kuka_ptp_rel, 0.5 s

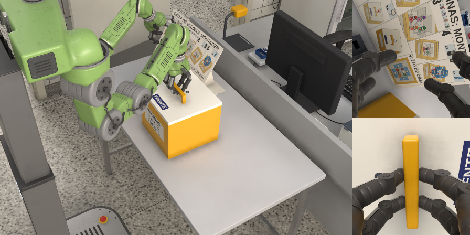R joints -29 10 57 45 56 -144 -94, 520 45 253, 3 0 -100, -100 1 -3, 9, tips 18 -12 146, 18 13 146, -18 13 145, -18 -12 146. L joints 13 -8 63 69 147 104 -65, 628 330 325, 59 14 -80, 78 -36 51, 62, tips 19 53 146, 18 -24 147, -18 -52 146, -18 24 146. Torso joints 796. Base. Camera -187 -1109 1355, 38 62 -68, 86 -51 1

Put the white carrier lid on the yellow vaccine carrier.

R: PTP_REL {A1 -0.07, A2 -0.43, A3 1.83, A4 -0.74, A5 1.09, A6 -1.40, A7 1.15}
R: GRIP(13.1)
R: SET_thumb({thumb_x -0.1, thumb_y -28.2, thumb_z 14.6})
R: SET_index({index_x 0.0, index_y 37.5, index_z 22.6})
R: SET_middle({middle_x 0.0, middle_y 36.1, middle_z 20.6})
R: SET_ring({ring_x 0.0, ring_y -36.2, ring_z 21.5})
L: PTP_REL {A1 -0.04, A2 1.79, A3 -5.97, A4 -0.80, A5 1.07, A6 -2.20, A7 20.84}
L: GRIP(52.6)
L: SET_thumb({thumb_x 0.0, thumb_y -17.1, thumb_z 0.1})
L: SET_index({index_x 0.0, index_y -8.7, index_z 0.7})
L: SET_middle({middle_x 0.0, middle_y 19.6, middle_z 0.0})
L: SET_ring({ring_x 0.0, ring_y 8.6, ring_z 0.6})
